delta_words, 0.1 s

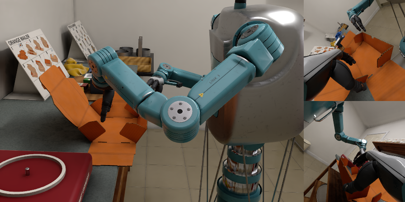R 11 439 1224, -23 72 -65, -24 -69 -68, 73, tips 15 5 124, 21 90 125, 4 94 125. L -139 402 1003, -13 99 0, 1 0 -100, 74, tips 15 -3 124, 21 -90 125, 5 -95 125. Base. Camera 1317, 1 33 94, 100 -4 0

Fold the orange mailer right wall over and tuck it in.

R left 3 down 3 near 18 tipnear 1 tipleft 1 close 9t500505500i500495500m500495500 L left 3 down 15 tipaway 0 close 22t500486500i500512500m499512500 B500500500
